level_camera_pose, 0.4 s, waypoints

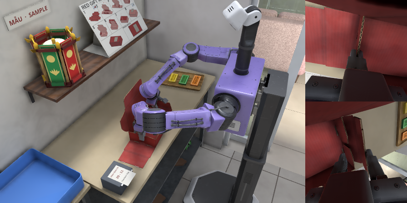R -8 1009 1231, 21 85 48, 34 -53 78, 45. L -96 1097 1031, -1 100 0, 39 0 92, 2. Base. Camera 1947, -2 63 78, 100 3 0
R498752558521585548534447578045 L476774508499600500539500592002 B500500500

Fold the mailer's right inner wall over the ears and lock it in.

R498752559519588544534452581045 L476777507500600500539500592000
